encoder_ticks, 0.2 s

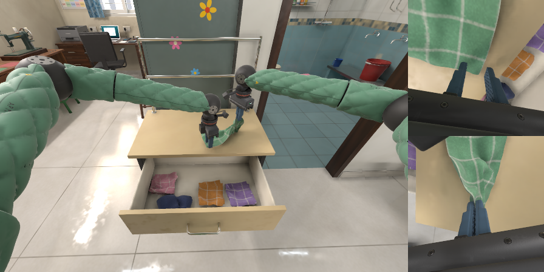R joints 89 39 -91 93 -91 88 112, 848 -174 903, 0 0 -100, 84 53 0, 2. L joints 98 23 -111 101 93 -71 4, 748 -24 825, 1 0 -100, -95 -31 -1, 31. Torso joints 592. Base. Head 0 39. Camera 151 -2 1361, 77 0 -64, 0 -100 0
3062,2494,1013,3108,1011,3050,3318,2,3163,2313,785,3193,3104,1239,2093,31,592,0,0,2048,2049,2492

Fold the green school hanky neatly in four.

3062,2494,1013,3108,1011,3050,3319,0,3158,2313,784,3192,3098,1243,2095,31,592,0,0,2048,2049,2491
